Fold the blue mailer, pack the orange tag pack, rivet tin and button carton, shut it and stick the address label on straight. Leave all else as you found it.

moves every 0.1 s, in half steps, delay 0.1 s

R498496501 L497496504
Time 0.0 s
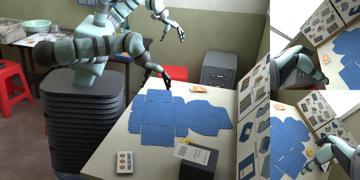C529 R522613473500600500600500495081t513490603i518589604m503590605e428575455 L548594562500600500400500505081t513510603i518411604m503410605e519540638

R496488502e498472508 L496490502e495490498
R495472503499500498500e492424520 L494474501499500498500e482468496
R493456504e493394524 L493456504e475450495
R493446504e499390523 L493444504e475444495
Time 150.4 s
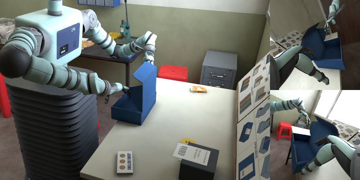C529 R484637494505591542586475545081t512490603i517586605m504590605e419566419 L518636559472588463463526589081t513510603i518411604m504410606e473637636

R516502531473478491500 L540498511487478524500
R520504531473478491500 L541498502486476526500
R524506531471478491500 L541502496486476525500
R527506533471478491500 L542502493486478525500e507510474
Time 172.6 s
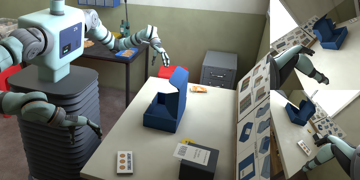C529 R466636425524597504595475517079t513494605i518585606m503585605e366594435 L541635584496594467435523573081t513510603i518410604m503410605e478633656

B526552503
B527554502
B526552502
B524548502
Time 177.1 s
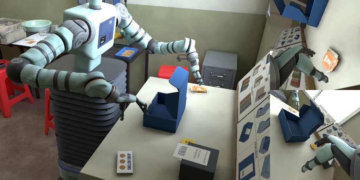C529 R502636457524597504595476518079t513494605i518585606m503585605e398594464 L593653572547588496509500600080t513507604i518415605m503415605e530632649

L502514499e492510490
L504532499
L503538501
L501538502
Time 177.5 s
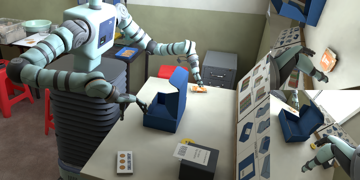C529 R502636457524597504595476518079t513494605i518585606m503585605e398594464 L593658571547588496509500600080t513507604i518415605m503415605e528634648

L501536502
L499528503
L499514503
hold
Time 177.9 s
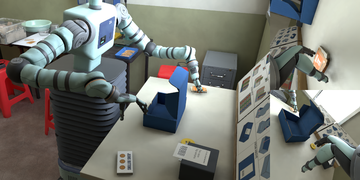C529 R502636457524597504595476518079t513494605i518585606m503585605e398594464 L594665571547588496509500600080t513507604i518415605m503415605e527636647

hold
hold
Lt500493500i500504500m500505500
Lt500488500i500509500m500511500
Lt500488500i500510500m500512500
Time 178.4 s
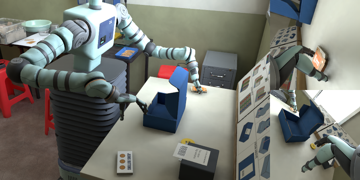C529 R502636457524597504595476518079t513494605i518585606m503585605e398594464 L594666571547588496509500600064t513498605i517421606m503422605e527636647

Lt500489500i500510500m500512500
Lt500494500i500510500m500505500
Lt500496500i500499500m500500499
Lt500490500i501500500m500501500
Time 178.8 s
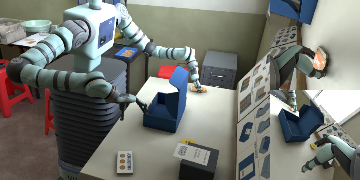C529 R502636457524597504595476518079t513494605i518585606m503585605e398594464 L594666571547588496509500600055t513495605i517427606m503427605e527636647

Lt500485499i500503500m500503499
L498490501t500485499i500507500m500505500
L498476501i500508500m500507499
L499460503i500509500m500508499
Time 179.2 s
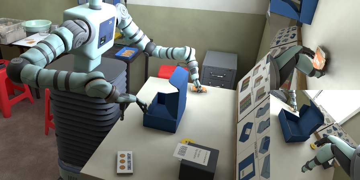C529 R502636457524597504595476518079t513494605i518585606m503585605e398594464 L593663571547588496509500600053t513491605i517425606m503426605e527635647

L499446503
L499442503t501487499m501504500
L499450503
L499464503
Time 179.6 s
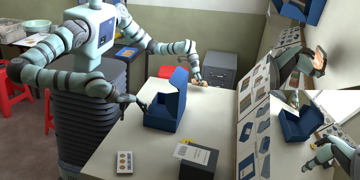C529 R502636457524597504595476518079t513494605i518585606m503585605e398594464 L593652571547588496509500600052t512491605i518425606m503428605e531632648

hold
L500494500
hold
hold
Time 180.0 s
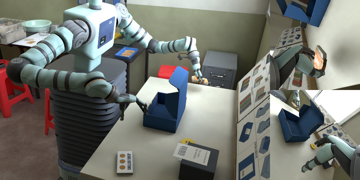C529 R502636457524597504595476518079t513494605i518585606m503585605e398594464 L594651571547588496509500600052t513491605i518425606m503428605e532631648

hold
L496472501
L489450500e511488494
L462454484500504500500
L431470467500508500500
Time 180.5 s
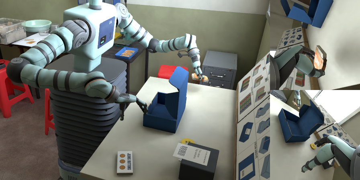C529 R502636457524597504595476518079t513494605i518585606m503585605e398594464 L590643569547588496510500599052t513491605i518425606m504428605e533630648

L415482458500510500500
L410492455500510500500
L410496455498510501500
L410496455499510503500t502487499i499509500e481520471
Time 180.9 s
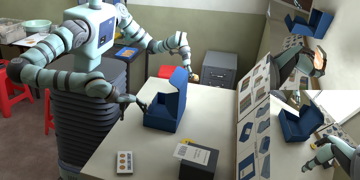C529 R501636457524597504595476518079t513494605i518585606m503585605e398594464 L573641560547588493516499599052t513491605i518425606m504428605e530633645

L409496453501512502500
L411496453500512500500
L413496452498510501500
L413498450499510503500
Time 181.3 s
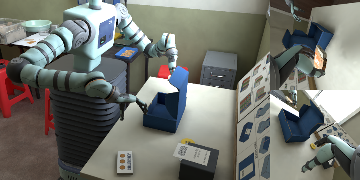C529 R502636457524597504595476518079t513494605i518585606m503585605e398594464 L551641548546588488525500597052t514491605i518425606m504429605e526637637

L419498444501510502500
L428496434500510500500e507486447
L445498422498508501500e533458448
L463500413498506501500e543438442
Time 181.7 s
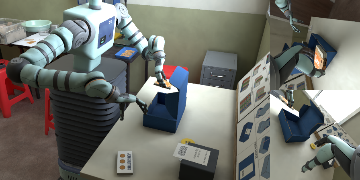C529 R501636457524597504595476518079t513494605i518585606m503585605e398594464 L536641533545588486531499595052t514491605i518425606m504429605e528633626

L476500407498506501500e542428432
L485500403e531426426
L492498403498504501500e505440418
L495500406498504501500
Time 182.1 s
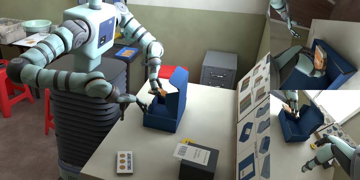C529 R502636457524597504595476518079t513494605i518585606m503585605e398594464 L532642511544588485534499594052t514491605i518425606m504429605e533618609

L510518420
L525540438498502501500e483476451
L522562467e493484473
L512576492e497496492
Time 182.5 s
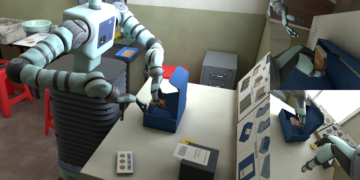C529 R501636457524597504595476518079t513494605i518585606m503585605e398594464 L534650497544589485536499593052t514491605i518425606m504429605e529613598

L503562503e496502499
L502540506e497500499
L499528504e499496496
L499522503e498498494
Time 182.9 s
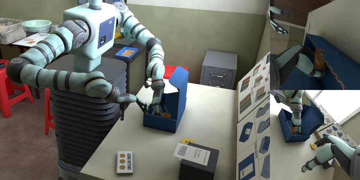C529 R502636457524597504595476518079t513494605i518585606m503585605e398594464 L535663497544588484536499593052t514491605i518425606m504429605e529613597

L501510502t500487498i498509500m501503500e499498496
L501504504500500500500e497500497
hold
hold
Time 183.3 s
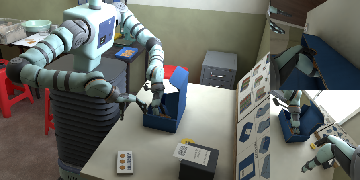C529 R501636457524597504595476518079t513494605i518585606m503585605e398594464 L535664497544588483536501593052t513491604i517425606m503429604e529613597

L499498503500500500500
hold
L501498502
hold
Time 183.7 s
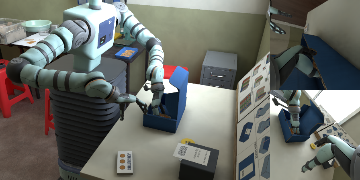C529 R502636457524597504595476518079t513494605i518585606m503585605e398594464 L535664496544588482536501593052t513491604i517425606m503429605e529614598

L499496503500500500500
Lt499487499
hold
hold
R503496503t499499500i500501500m500501500
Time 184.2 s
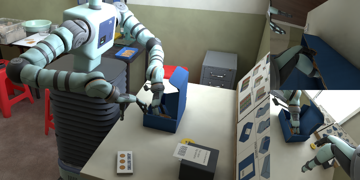C529 R502636457524597504595476518079t513494605i518585606m503585605e398594464 L535664496544588482536501593052t512491604i517425606m503429605e529614598

R523498500499502503500 L501500504502500499500t500494500i500504500m500501500
R547502501500504506500 L503502503t501500500i500499500m499500500
R571506498499506509500 L503502503503500501500t500501500m500499500
R589506494498508511500 Lt500502500i500499500m500498500
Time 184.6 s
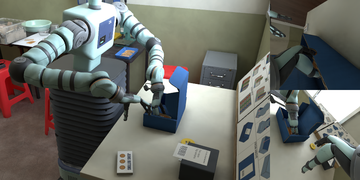C529 R509637457521598504596479516080t512493604i518586605m503586605e409590459 L535664497544588483536500593054t513492604i517424606m503428604e529613597

R597504492498510511500e600516476 L501498502t500502500i500498500m501497501
R597504493498510511500e604542487 L501488502t500503500i500497500m501496501
R598506495498510511500 L501462502t500510500i500491500m501489501
R599504497497510510500 L499434503t500512500m500488500
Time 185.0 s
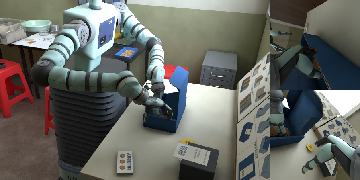C529 R530639455511599502599489510080t512493604i518586605m503586605e432596455 L536663496544588483536500593060t512495604i517421606m503425605e530612598

R599504499497510510500 L490416508i500495499m500492500
R595508498497510510500 L480408516i501500500m500497500
R583526501497508510500 L480428545i500501500
R565544503498506507500 L484456576
